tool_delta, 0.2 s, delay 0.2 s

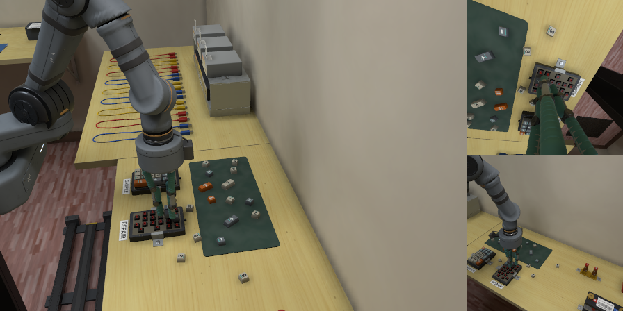R -163 633 746, 0 100 0, -34 0 -94, 20. Base. Camera 687, 0 54 84, 100 1 0

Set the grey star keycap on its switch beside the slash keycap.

R499501508499500499497 B500500500
